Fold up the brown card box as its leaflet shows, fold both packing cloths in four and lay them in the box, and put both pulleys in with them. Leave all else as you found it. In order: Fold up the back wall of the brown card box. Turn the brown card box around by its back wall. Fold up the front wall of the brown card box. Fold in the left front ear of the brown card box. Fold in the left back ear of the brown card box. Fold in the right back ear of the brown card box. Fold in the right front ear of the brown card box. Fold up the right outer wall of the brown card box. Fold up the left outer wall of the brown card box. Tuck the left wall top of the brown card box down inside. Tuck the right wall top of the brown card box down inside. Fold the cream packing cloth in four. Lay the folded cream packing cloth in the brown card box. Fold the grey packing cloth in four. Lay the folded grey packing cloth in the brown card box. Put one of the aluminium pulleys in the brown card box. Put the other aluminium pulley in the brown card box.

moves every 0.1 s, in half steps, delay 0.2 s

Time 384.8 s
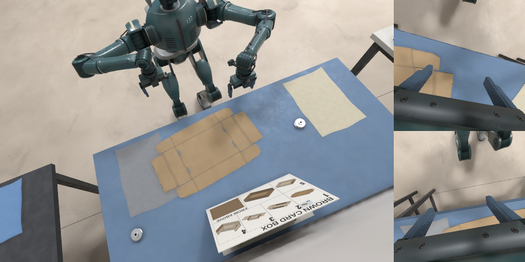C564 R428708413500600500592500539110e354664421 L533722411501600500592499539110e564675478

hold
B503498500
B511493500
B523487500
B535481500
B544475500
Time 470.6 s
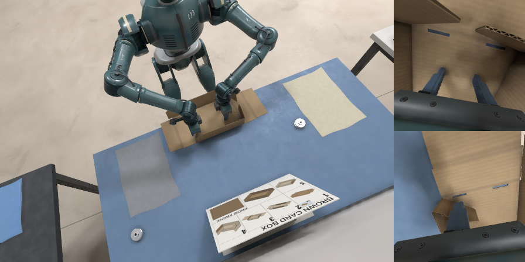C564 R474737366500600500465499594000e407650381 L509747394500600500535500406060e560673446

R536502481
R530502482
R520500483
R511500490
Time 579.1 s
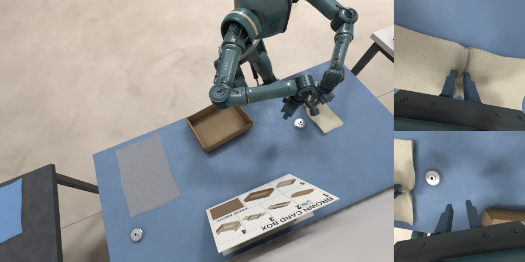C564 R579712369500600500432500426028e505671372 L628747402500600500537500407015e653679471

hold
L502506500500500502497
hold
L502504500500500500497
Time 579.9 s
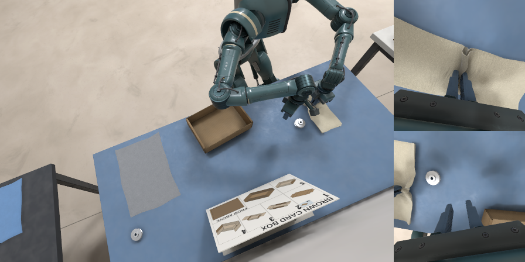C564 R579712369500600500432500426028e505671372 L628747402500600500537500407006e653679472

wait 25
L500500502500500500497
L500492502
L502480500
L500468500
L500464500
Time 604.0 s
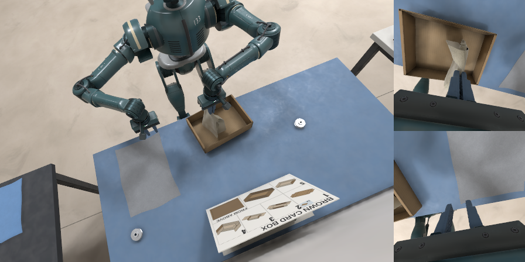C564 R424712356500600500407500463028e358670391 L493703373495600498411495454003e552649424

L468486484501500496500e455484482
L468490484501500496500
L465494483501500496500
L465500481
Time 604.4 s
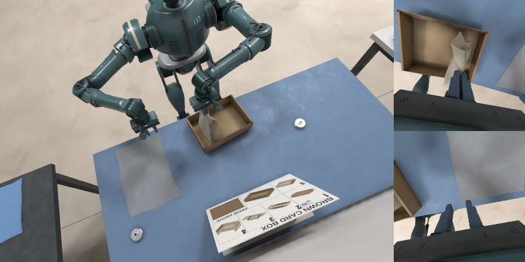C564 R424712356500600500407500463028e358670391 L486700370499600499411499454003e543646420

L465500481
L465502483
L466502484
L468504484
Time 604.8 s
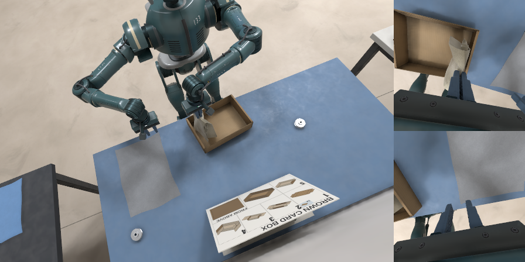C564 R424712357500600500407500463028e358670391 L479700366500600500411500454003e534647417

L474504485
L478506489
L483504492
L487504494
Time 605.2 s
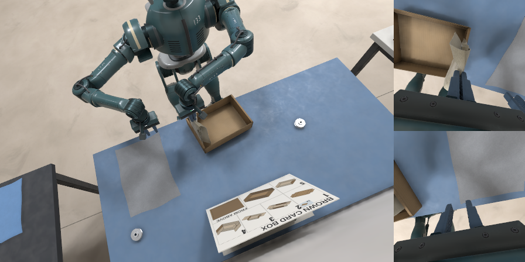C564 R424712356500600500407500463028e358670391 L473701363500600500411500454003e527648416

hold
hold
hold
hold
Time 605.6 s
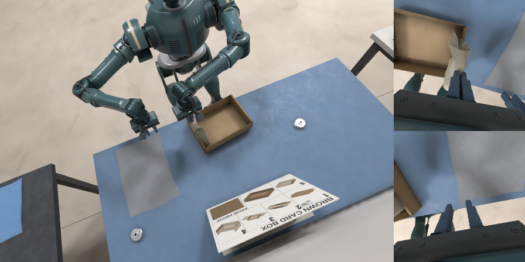C564 R424712356500600500407500463028e358670391 L472701362500600499411500454003e525649415

hold
L500498500
hold
hold
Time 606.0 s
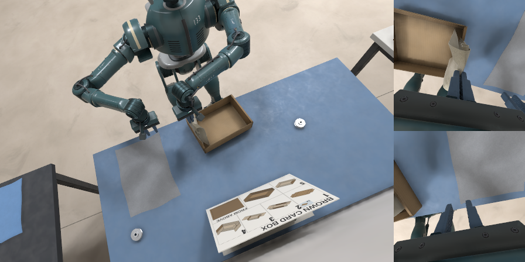C564 R424712356500600500407500463028e358670391 L472701362500600499411500454003e525649415

hold
hold
hold
hold
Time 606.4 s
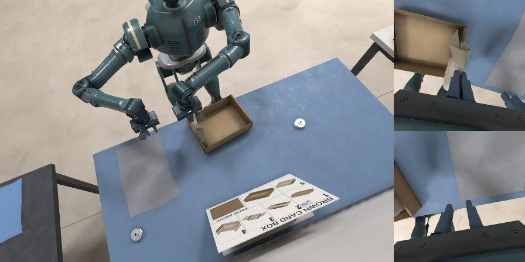C564 R424712356500600500407500463028e358670391 L472701362500600499411500454003e525648415

hold
hold
L502504502
L504508501
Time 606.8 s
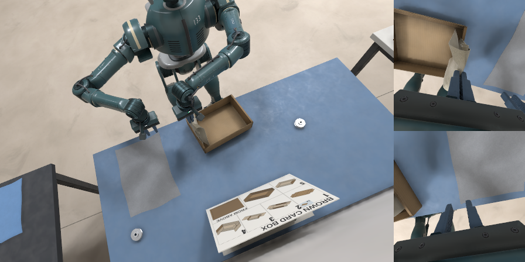C564 R424712356500600500407500463028e358670391 L472701362500600499411500454003e525648415

L506512503500500502500
L509516505e519502504
L513518508499500504500e529502504
L515520510
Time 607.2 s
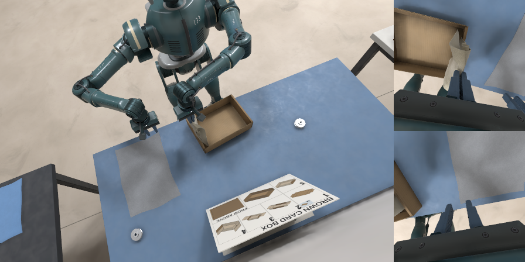C564 R424712356500600500407500463028e358670391 L473703363499600499411499454003e527649415

L520522513499500504500
L522522513499500504500
L522522515499500504500
L522522513499500504500
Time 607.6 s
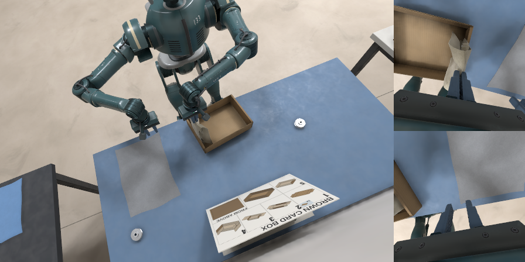C564 R424712356500600500407500463028e358670391 L477708365496600498411495454003e535651417

L522522513499500504500
L524522513497500505500
L524522515497500505500
L524522515499500504500
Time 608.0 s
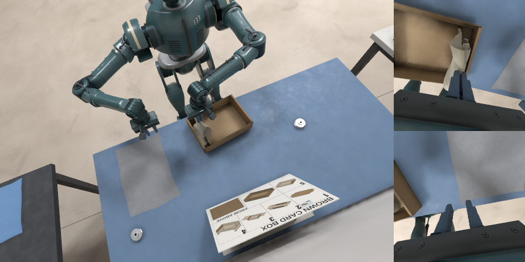C564 R424712356500600500407500463028e358670391 L481712368493600496411492454003e543654419

L524520513499500504500
L524520511499500504500
L524520513499500504500e532506516
L524520513497500505500e530502516
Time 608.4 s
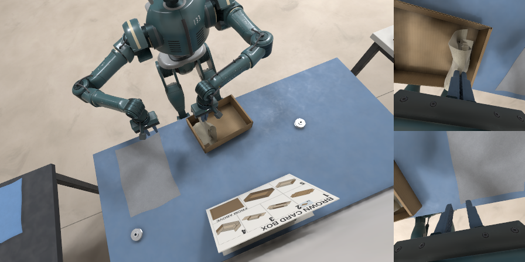C564 R424712356500600500407500463028e358670391 L486717371489599495412488454003e550657422

L524520513497500505500e533506518
L524520513499500504500
L524520513499500504500
L526522513499500504500
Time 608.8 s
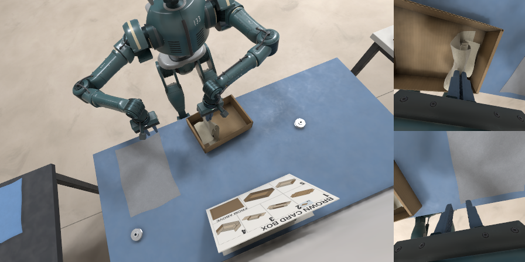C564 R424712356500600500407500463028e358670391 L491721374486599493412484455003e557658425

L526522513499500504500
L526522513499500504500
L524520513497500505500
L524520513
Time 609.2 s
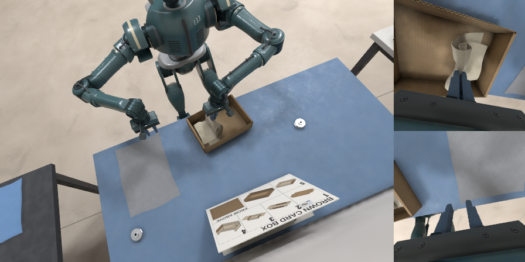C564 R424712356500600500407500463028e358670391 L497726377483598492413481455003e563661429

L526520513499500504500
L526520511499500504500
L524520513497500505500
L524522513497500505500
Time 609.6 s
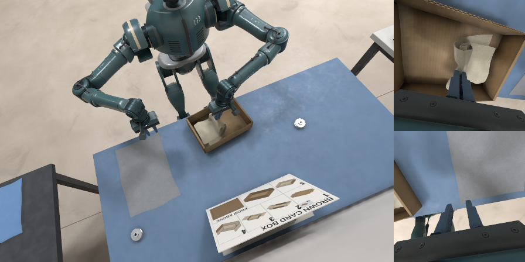C564 R424712356500600500407500463028e358670391 L503731380480597490413477455003e568664434

L526520513499500504500
L526520513499500504500
L524520513
L526522513498500502500
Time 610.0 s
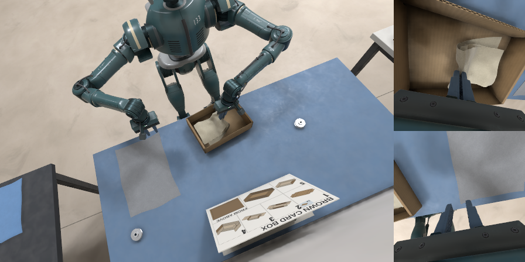C564 R424712356500600500407500463028e358670391 L507734382477597488414474456003e573667439

L526522511499500504500
L524522511499500504500e517504522
L524518511498500502500
L522516511498500502500
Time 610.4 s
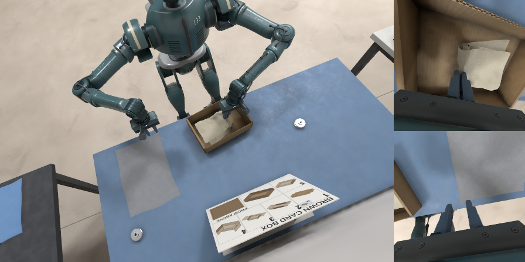C564 R424712356500600500407500463028e358670391 L512739385475596487415472456003e577669444

L517516510498500502500
L515514508498500502500
L511510507
L509506505
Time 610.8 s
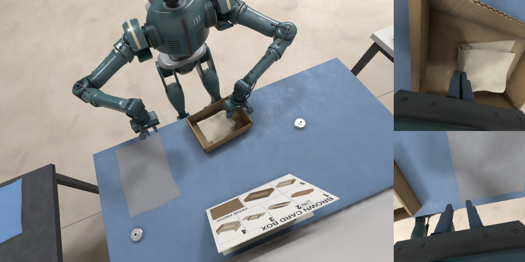C564 R424712356500600500407500463028e358670391 L516742387473595486415470456003e580671448

hold
L502502500
hold
hold
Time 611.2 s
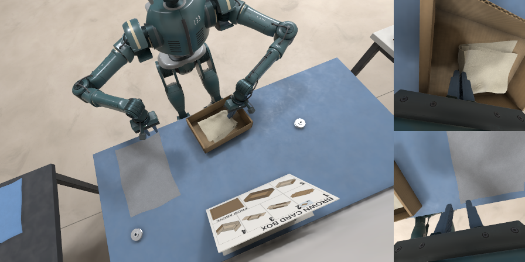C564 R424712356500600500407500463028e358670391 L517743387473595486415470456003e581671449

hold
R500500500500500500522 L500496500500500502519
L502494502
L506488503500500498500
L511482505501500496500
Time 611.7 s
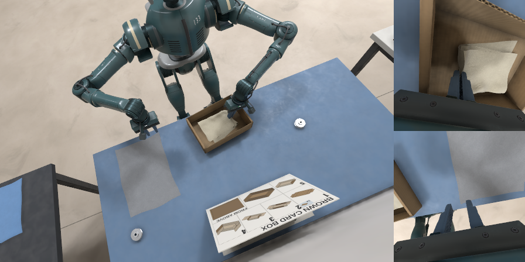C564 R424712356500600500407500463043e358670391 L518742388472595486416469456016e581671449

L511472507503500492500
L509466507507500489500
L504468501505500491500
R502500502 L502476500503500495500
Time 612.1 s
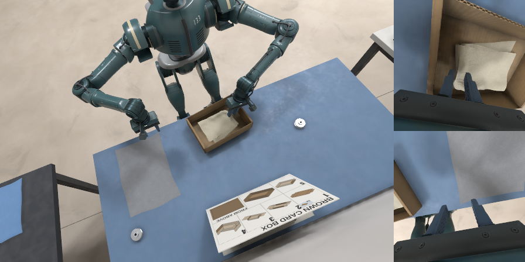C564 R424712357500600500407500463050e358670391 L520737389477597488414475456022e581667449

R511500507500498500500 L502476498503502495500
R522502511500496500500 L502468498503500494500
R535504517500494500500 L503462494505500491500
R548504526500492500500 L507460489505500489500
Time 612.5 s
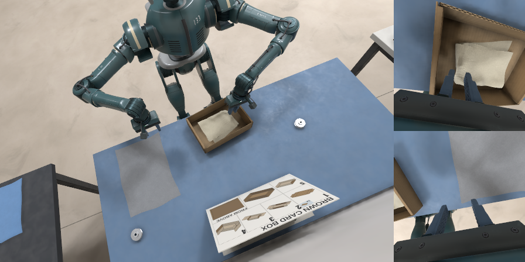C564 R426712358500600500408500461050e359670390 L520731388482598491413479455022e580664448

R557504531500490500500 L510462483505500489500
R561506532500490500500 L511466476505500491500
R563506534500490500500 L516472470505500493500e483474480
R565506534500490500500 L517480465503500494500e483482480
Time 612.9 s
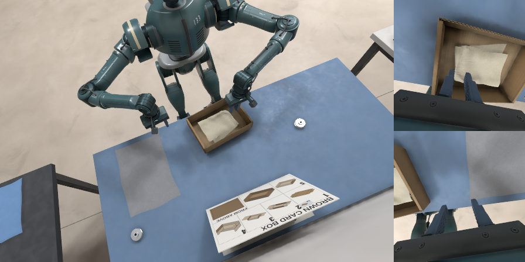C564 R437713364500600500411500455050e366673385 L522723385489599494412487455022e578659444

R563506534500488500500 L519484463503500494500e481490478
R563506534500488500500 L519488463503500495500e481496478
R563506534500490500500 L521490461501500496500e481492480
R565504534500490500500e559502476 L521492459501498496500e481494478
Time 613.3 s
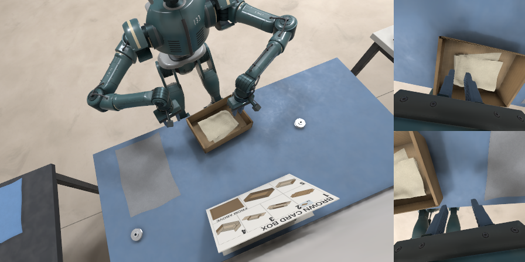C564 R450715371500600500414500448050e377675379 L526720377493600497411492454022e574657439

R563506534500490500500e558490478 L519496459501494496500
R563504534500488498500e558484480 L519498459501488496500
R563506534500488498500e562494483 L519498459501484496500
R563506534500490500500 L519498459502482498500
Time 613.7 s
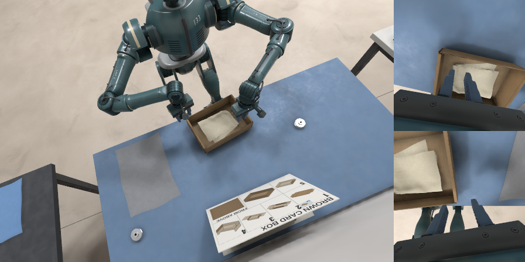C564 R464716378500600500419500442050e390674374 L530719369496600498413495450022e569656435

R563506534500490500500 L519498459502482498500
R563506534502490500500 L521500459500482498500
R563506534502488500500 L518500457500482498500
R563504532500488500500 L519500459502484498500
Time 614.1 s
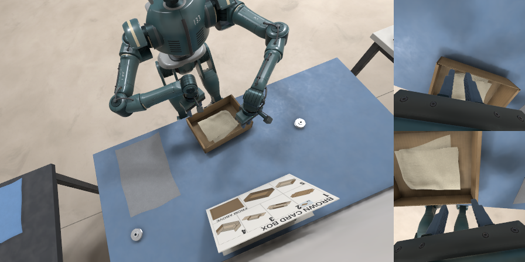C564 R477717385500600500423500436050e405675372 L534718360498600499420498439022e563657430

R559504530500490498500 L515500464502486498500
R552504527500492498500 L514500468500486498500
R539504523500494500500 L511500474500488498500
R530502516500494500500 L509500481500492498500
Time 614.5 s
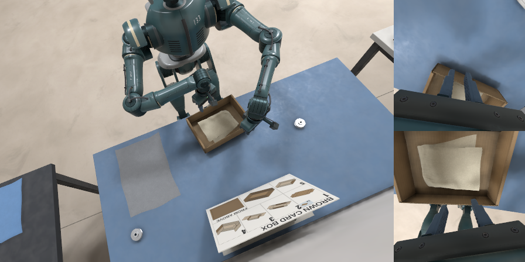C564 R489718392500600500429500430050e418676372 L538718352499600500428499431022e556658425

R515502508 L505500489
hold
hold
hold
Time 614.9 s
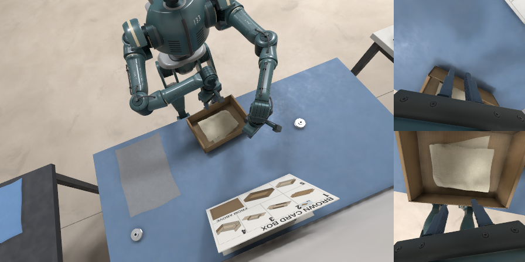C564 R493718394500600500430500428050e422676373 L539718350500600500430500428022e553658423

hold
B501498498
B503494494
B505488488
B507483484
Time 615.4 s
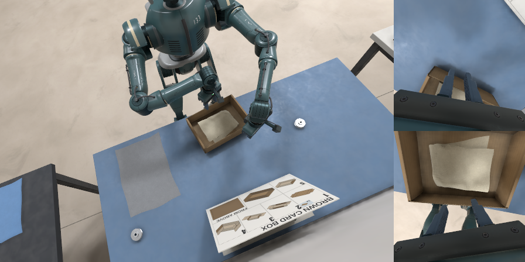C564 R491718392500600500430500429050e421676372 L537718348500600500429500429022e552658422

B509479480
B511475476
L500500500 B513471472
B514468469
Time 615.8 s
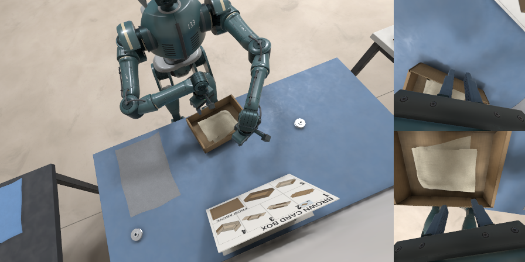C564 R481718385500600500426500433050e408676368 L523718338500600500426500433022e542658410

B514466466
B515464464
B516462463
B517461462
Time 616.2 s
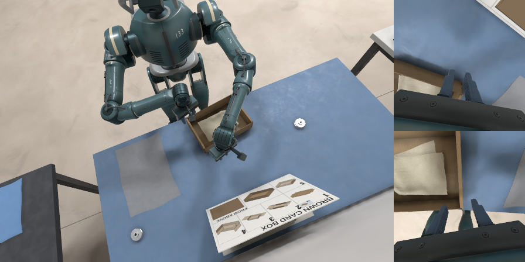C564 R460718372500600500420500440050e386676363 L498718321500600500420500441022e524658392

B516460462
B516461462
B515462463
B515464464
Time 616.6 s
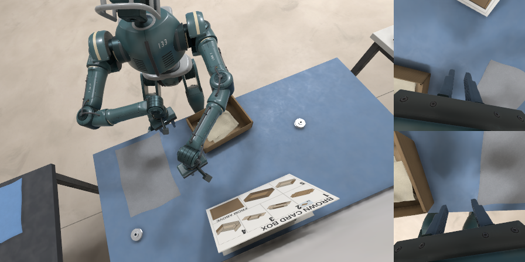C564 R435718360500600500414500450050e361676359 L467718306500600500413500450022e501658373

B515465467
B514469470
B512472473
B510476476
